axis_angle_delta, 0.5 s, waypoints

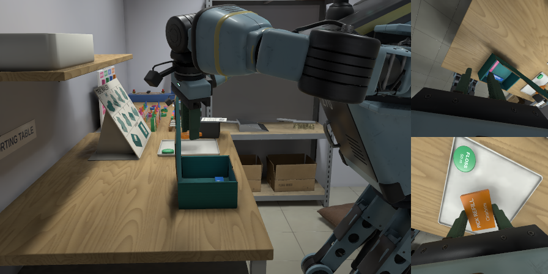R 523 -468 69, 0 1 -100, 59 -81 -1, 55. L 498 236 247, 1 -24 -97, 37 -90 23, 36. Base. Camera 477 1060 439, -1 -97 -25, -100 1 -1

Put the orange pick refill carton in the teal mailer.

right position: -5.5 11.9 4.6; rotation: 0.01 0.01 -1.00 15.3; gripper: 5.3
left position: -0.1 0.0 0.0; rotation: -0.43 -0.90 0.05 0.1
base: 0.0 0.0 0.0
